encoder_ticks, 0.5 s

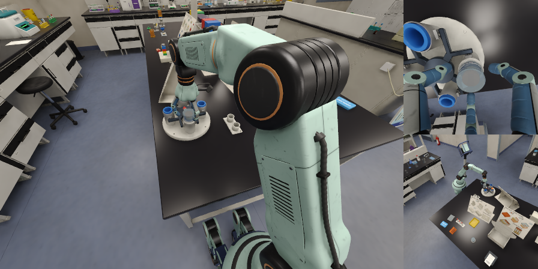R joints -12 19 75 -2 74 -128, 524 105 144, 0 1 -100, -76 65 1, 76, tips 0 -47 146, 39 23 146, -40 23 146. Torso joints 128. Base. Head -17 50. Camera 61 187 553, 61 -19 -77, -30 -95 0
1916,2269,2900,2027,2888,592,76,0,-47,146,39,23,146,-40,23,146,128,0,0,2048,1851,2622

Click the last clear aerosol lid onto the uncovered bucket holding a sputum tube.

1979,2118,3049,2010,2746,816,88,0,-51,147,46,26,146,-45,27,146,128,0,0,2048,1852,2622
